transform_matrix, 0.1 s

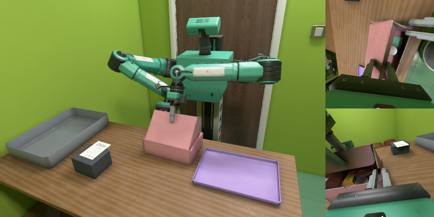R 556 -104 102, 97 -3 -23, -3 -100 -3, 15. L 610 4 152, 39 0 -92, -92 2 -39, 35. Base. Camera 1400 345 621, -81 -40 -43, -42 91 -7
right matrix: 0.229 -0.034 0.973 0.556 -0.040 -0.999 -0.026 -0.104 0.972 -0.033 -0.231 0.102; gripper: 0.015
left matrix: -0.020 -0.920 0.392 0.610 -1.000 0.024 0.004 0.004 -0.013 -0.392 -0.920 0.152; gripper: 0.035
base: 0.000 0.000 0.000

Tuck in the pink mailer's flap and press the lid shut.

right matrix: 0.226 -0.121 0.966 0.549 -0.052 -0.992 -0.112 -0.137 0.973 -0.024 -0.231 0.110
left matrix: -0.019 -0.891 0.454 0.605 -1.000 0.020 -0.004 0.005 -0.006 -0.454 -0.891 0.143; gripper: 0.033
